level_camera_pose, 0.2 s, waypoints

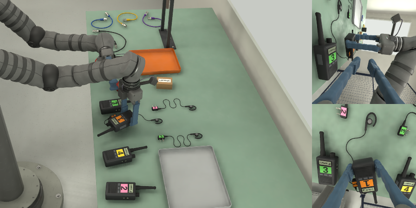R -43 1056 1072, -3 100 0, 56 1 -83, 54. L -112 987 1184, 24 11 -96, -4 -99 -12, 21. Camera 1911, 4 68 74, 100 -6 0
R489764518497600500556501417054 L472747546524511404496401488021

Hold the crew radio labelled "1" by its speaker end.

R488770518496600498558500418044 L471746549524511403496401488021
